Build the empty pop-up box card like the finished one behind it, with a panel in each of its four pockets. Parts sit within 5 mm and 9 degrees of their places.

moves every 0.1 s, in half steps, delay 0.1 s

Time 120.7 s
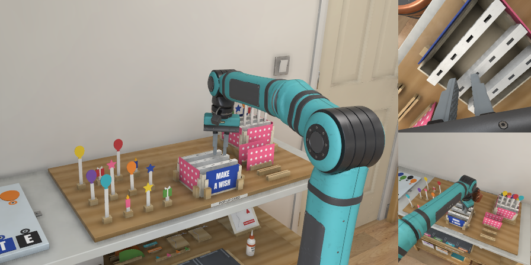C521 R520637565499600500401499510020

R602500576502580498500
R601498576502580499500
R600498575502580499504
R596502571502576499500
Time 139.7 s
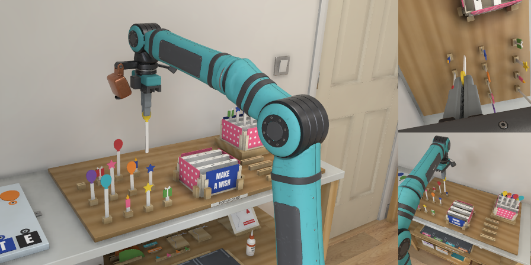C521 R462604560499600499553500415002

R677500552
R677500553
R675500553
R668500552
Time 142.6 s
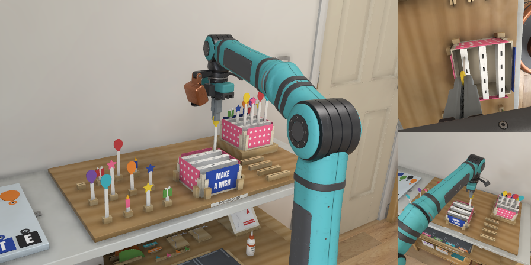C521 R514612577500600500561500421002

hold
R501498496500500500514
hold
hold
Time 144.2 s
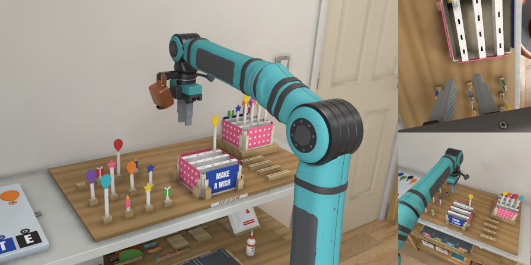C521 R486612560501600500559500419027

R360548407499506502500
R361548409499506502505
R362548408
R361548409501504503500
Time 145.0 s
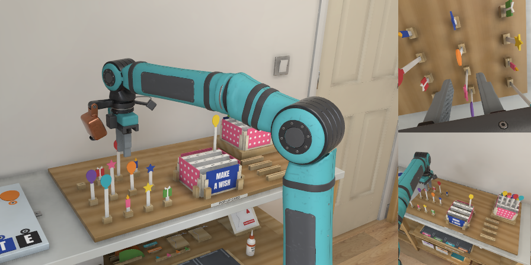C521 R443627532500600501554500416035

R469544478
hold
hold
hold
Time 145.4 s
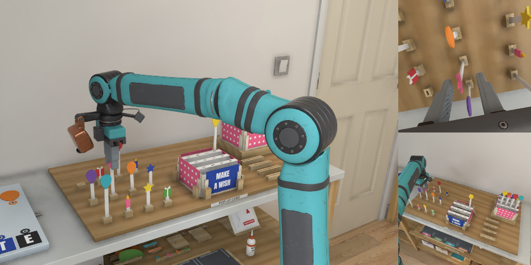C521 R437634528500600500553500415035

R500498500
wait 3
R502498501
hold
hold
R502498501500500500493
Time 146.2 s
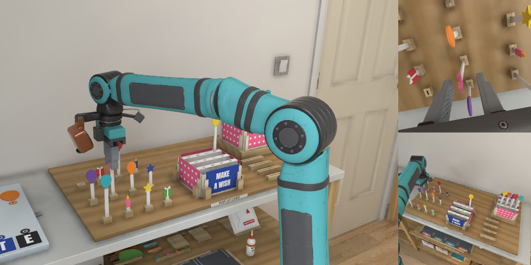C521 R437634528500600500554500416035

R503498502500500500465
hold
hold
hold
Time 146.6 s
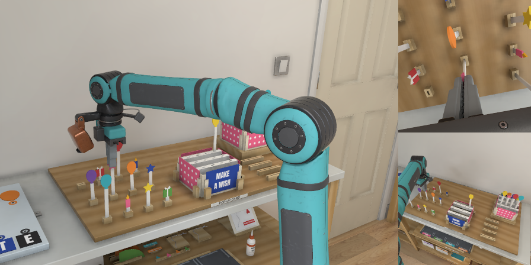C521 R437634529500600500554500416002

R503492499
R503464499
R504428500
R511384505
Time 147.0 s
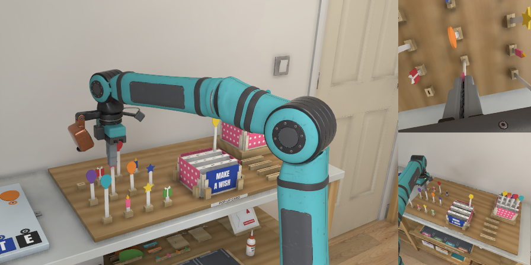C521 R437632529500600500554500416002

R523356512
R545344526
R569352541
R597380559
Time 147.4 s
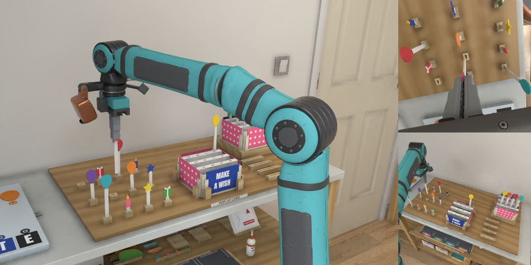C521 R441610531499600500554500416002

R621414574
R641454584
R649486590
R651514591
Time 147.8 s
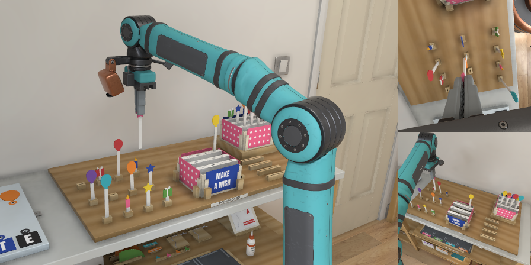C521 R460597543499600500554500416002

R649532590
R649542590
R650544588
R646544588
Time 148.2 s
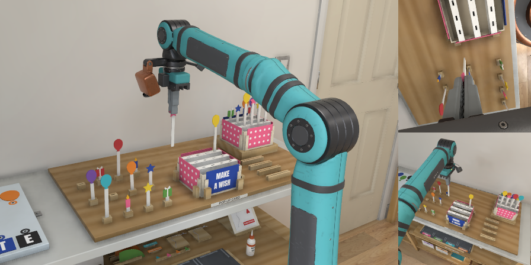C521 R483602557499600500554500416002

R637544582
R612542566
R582538547
R548528525
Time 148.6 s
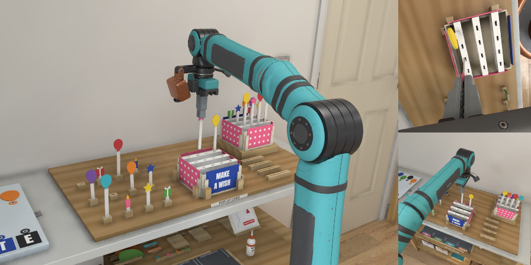C521 R503608570499600500553500415002

hold
hold
hold
hold
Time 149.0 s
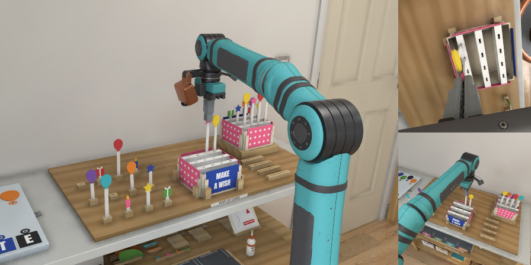C521 R507612573500600500554500416002

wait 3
R500498496
hold
hold
R500502496
R499510497
R499516497
R499520497500498500500
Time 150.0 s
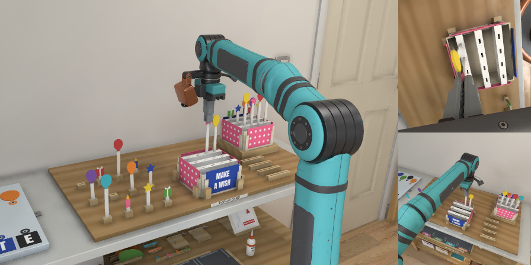C521 R507612572500600500553500416002

R499520497500488500500
R500520496500480500500
R501512496500480500500
R501506496
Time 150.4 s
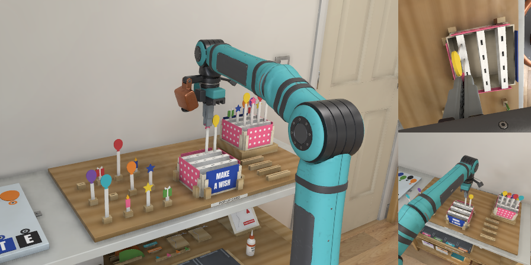C521 R507616572500600500559500419002

hold
hold
hold
R501498498500500500514
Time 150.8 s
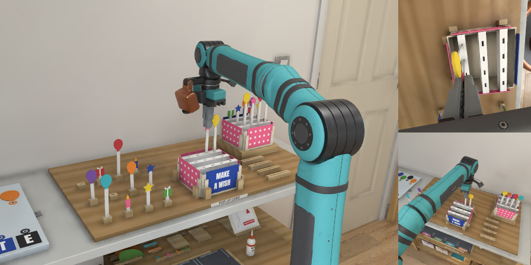C521 R507617572500600500562500421002

hold
hold
hold
hold
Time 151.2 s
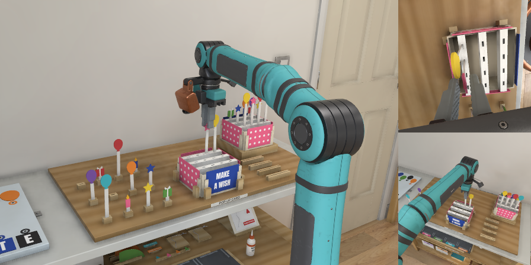C521 R507617572500600500562500421016

R495480496
R487456494500500500503
R462444490
R431448484500502500506
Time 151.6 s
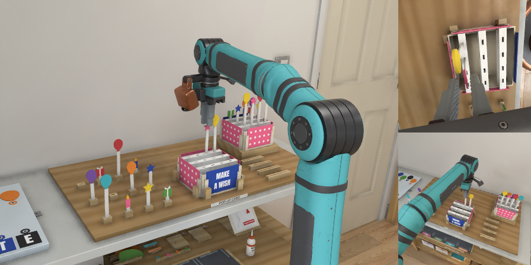C521 R506614572500600500562500421019

R395470478500504500500
R364492472500506500504
R346508470500506500500
R339516468500506500504
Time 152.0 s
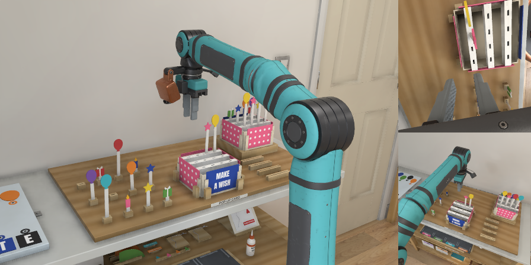C521 R493609570500600500560500420028

R337518468502508501500
R338518468502508501504
R338518468500508503500
R339520468499506502500
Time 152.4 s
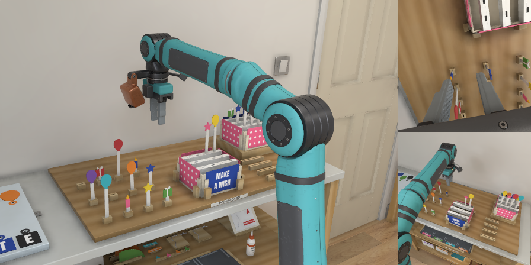C521 R464612565501600500557500418036

R351538471499506502500
R368562474
R403580480
R440586485501502503503
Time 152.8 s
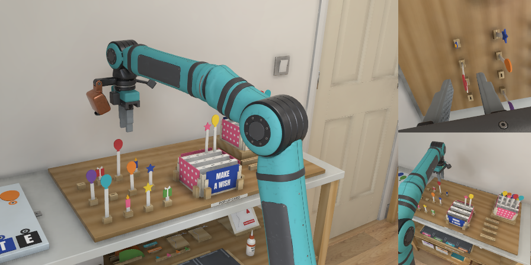C521 R441619561501600500554500416036

R472568492
R491540496
hold
R501502498500500500500
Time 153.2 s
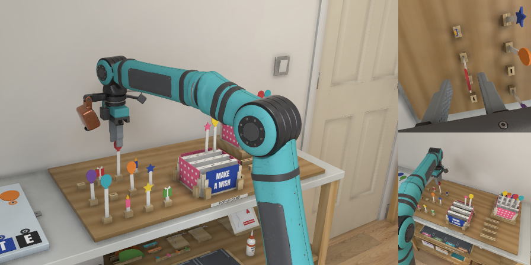C521 R435629560500600500554500416039

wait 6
R503498499
hold
hold
hold
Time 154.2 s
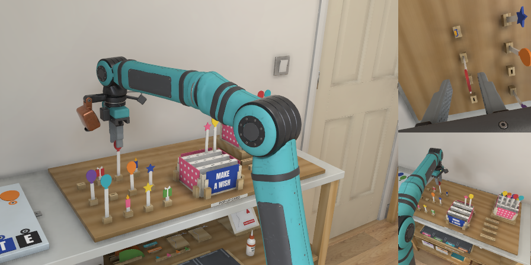C521 R435630560500600500554500416039

R503496499500500500492
hold
R503496502500500500469
R503498502
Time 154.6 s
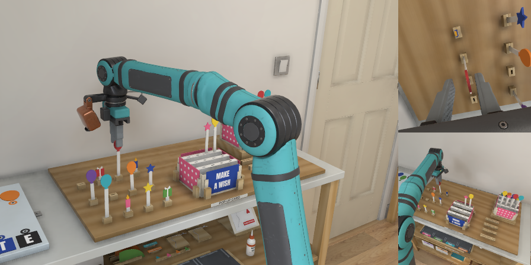C521 R436630560500600500554500416031

hold
hold
R502492497
R504464498
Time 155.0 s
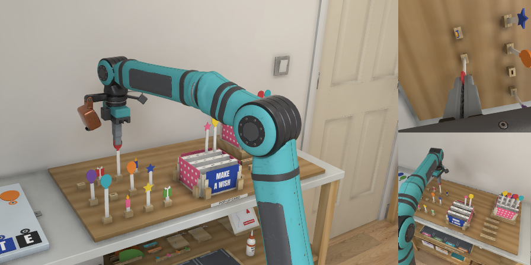C521 R436630560500600500554500416002

R508430498
R529390502
R556370505
R596380509
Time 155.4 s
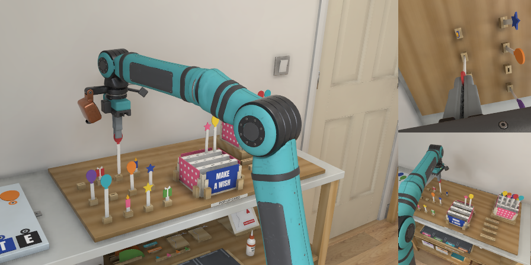C521 R437622560500600500554500416002

R632406513
R657446517
R671474518
R675492519
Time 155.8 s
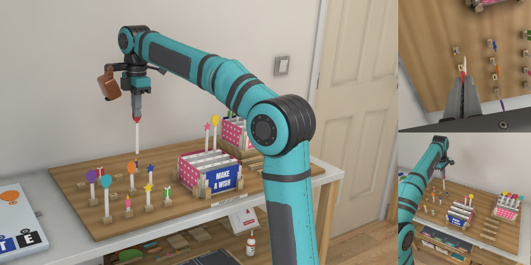C521 R454605562499600500554500416002

R676500517
R674502518
R663504516
R630510512
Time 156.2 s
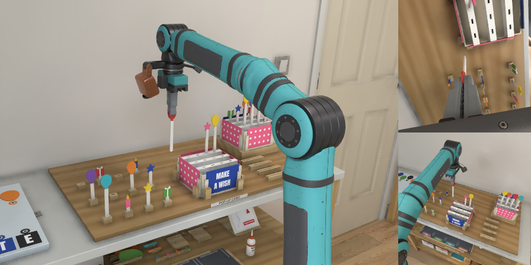C521 R482605566499600500554500416002

R592516509
R552514504
hold
hold
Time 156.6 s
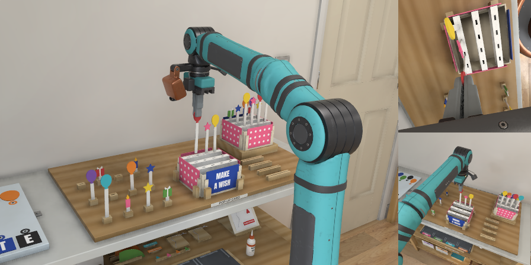C521 R499607568500600500554500416002

hold
hold
R499500497
R498506499
R498512499
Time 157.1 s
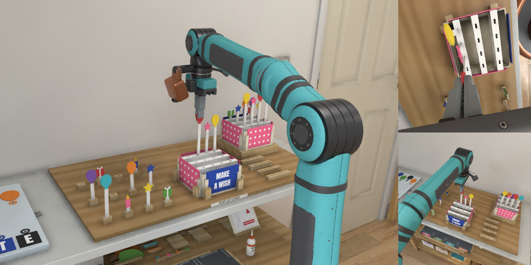C521 R500607568500600500554500416002

R500518500500498500500
R501522498500488500500
R502522497500480500500
R501516496500480500500
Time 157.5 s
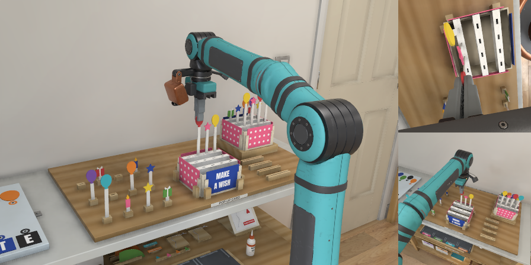C521 R500611568500600500556500417002

hold
hold
hold
hold
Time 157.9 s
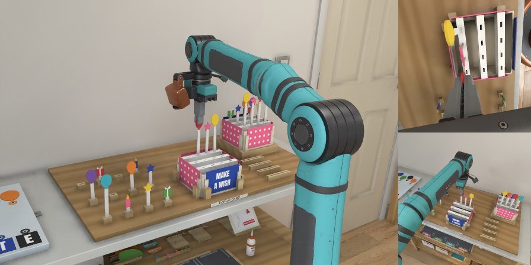C521 R500612568500600500562500421002

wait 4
R501498496500500500514
hold
hold
hold
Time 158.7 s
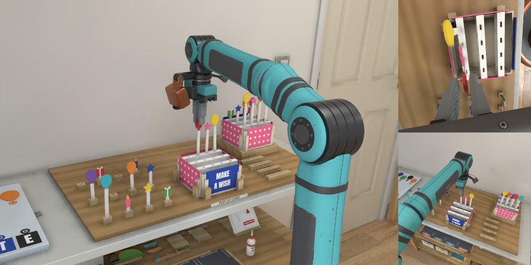C521 R500612568500600500562500421016

R498484493
R490458487
R475446467500502500503
R451454439
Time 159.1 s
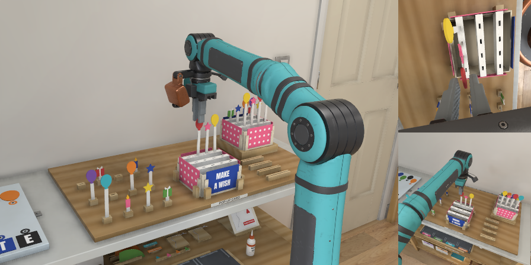C521 R500611568500600500562500421016

R426478409500504500504
R406502386500504500500
R394518373502506501503
R389526368
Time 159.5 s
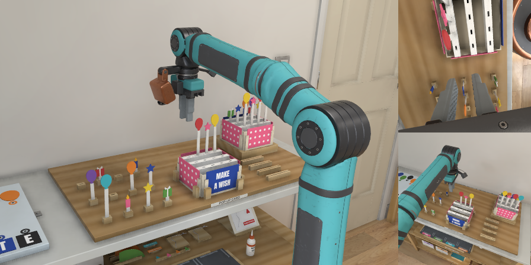C521 R488606554500600500560500420025

R389528365499506502503
R388528366499506502500
R387528366499506502504
R387528366
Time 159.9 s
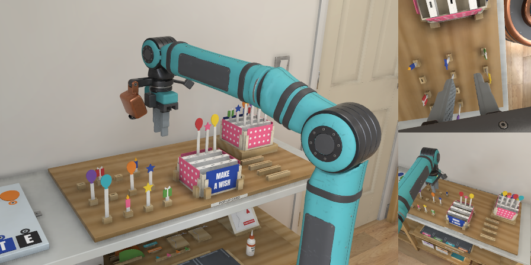C521 R470611533500600500558500418032

R388528363499504502503
R387528364499506502500
R392534371
R402548381499506502500
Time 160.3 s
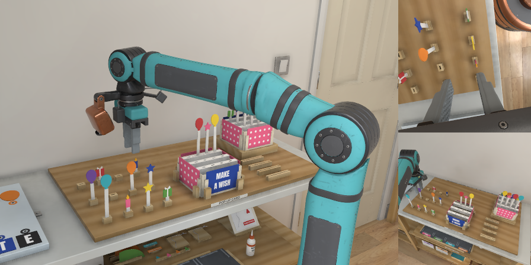C521 R452615512500600501555500417035

R421564405
R449576436
R472568466499500502503
R490546486
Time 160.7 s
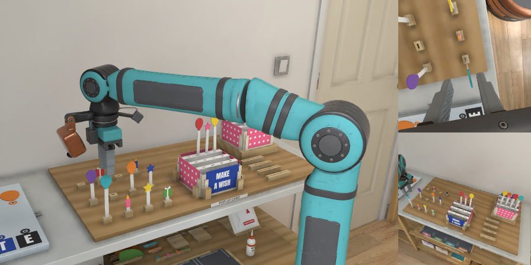C521 R440625498500600501554500416035

R498520496499500502500
hold
hold
hold
hold
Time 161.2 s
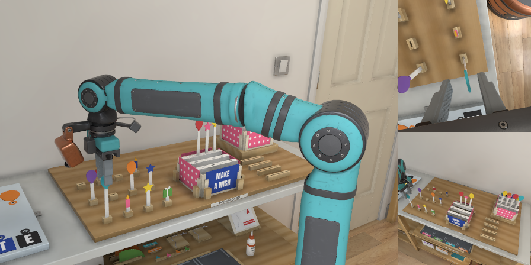C521 R439630497500600500554500416038

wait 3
R502498501
hold
hold
R503498502500500500492
R503498502500500500462
hold
R502498501
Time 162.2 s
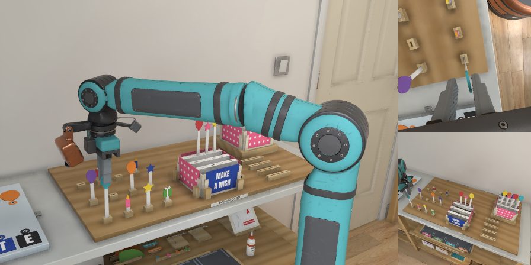C521 R439630497500600500554500416011

hold
R502492501
R502468501
R507442504
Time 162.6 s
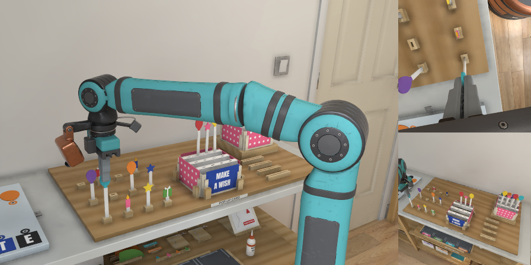C521 R439629497500600500554500416002

R523430524
R544434547
R570448580
R587458605
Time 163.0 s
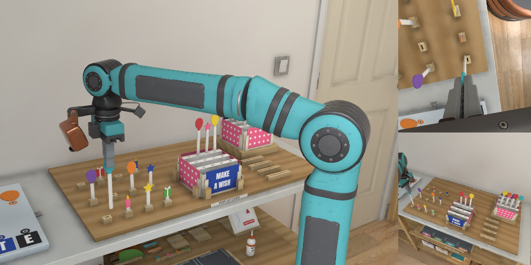C521 R442620502500600500554500416002

R601464621
R607466627
R610466629
R610466629
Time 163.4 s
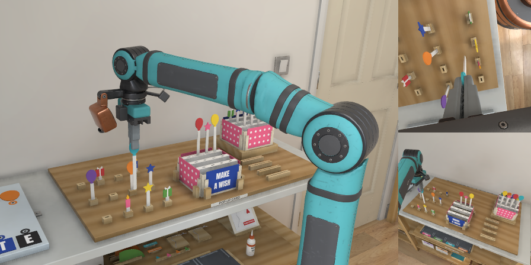C521 R457614520499600499554500416002

R610466629
R610466629
R610466629
R608466628
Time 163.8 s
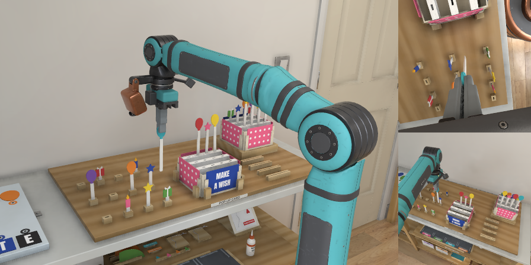C521 R472610538499600499554500416002

R599470620
R588476604
R564496574
R539514546
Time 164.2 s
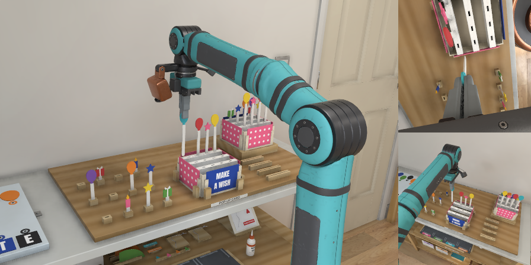C521 R490605559499600499554500416002

R520518520
R507512507
R503504499
hold
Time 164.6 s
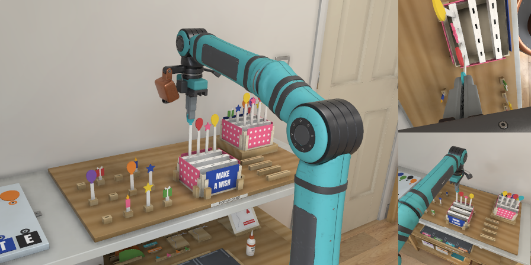C521 R493607564500600500554500416002

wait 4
R499498494
hold
hold
hold
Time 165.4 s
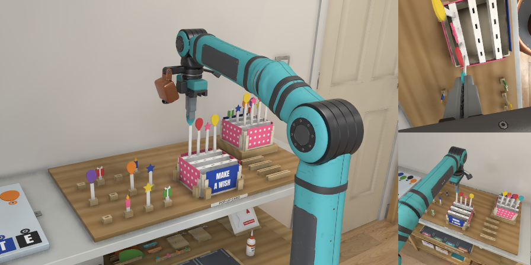C521 R493607564500600500554500416002

hold
R499498497
R498502499
R498508499
R500518500500498500500
R501522498500490500500
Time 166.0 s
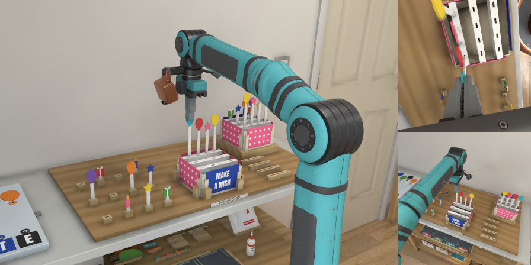C521 R493608564500600500554500416002

R501524498500480500500
R499516497500480500500
hold
hold
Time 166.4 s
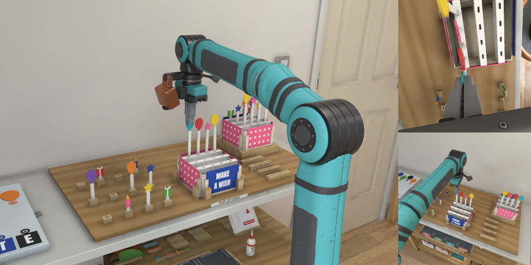C521 R493612564500600500560500420002

hold
R502498497
hold
hold
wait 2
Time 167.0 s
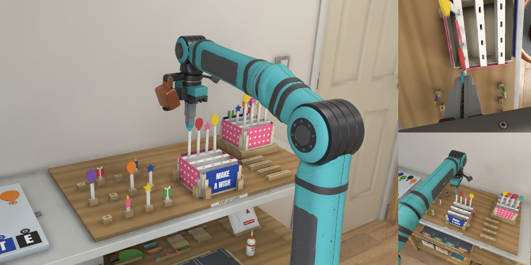C521 R493612564500600500562500421002

hold
R502498497500500500514
hold
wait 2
R498482496
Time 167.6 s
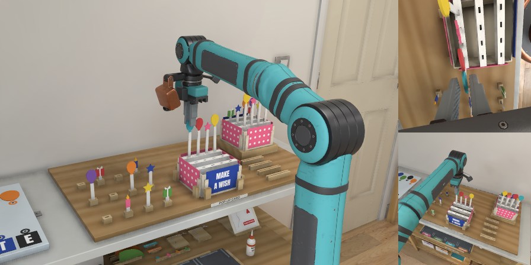C521 R493612564500600500562500421016

R495456493
R483444486500502500503
R467458477500504500500
R447500464500506500503
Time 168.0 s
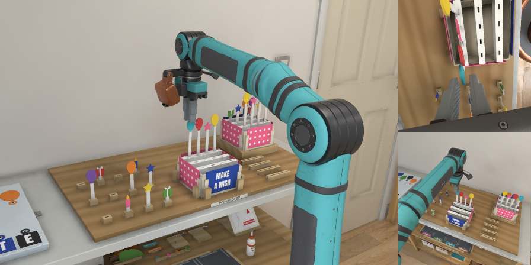C521 R492608563500600500562500421019

R428550452500506500500
R415590443500508500503
R409612438500508500500
R407622437502510501503
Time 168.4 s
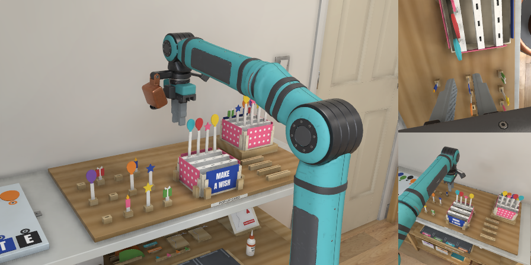C521 R482612557500600500559500419025

R409626438502510501500
R423620447
R445608461499506502500
R468580477
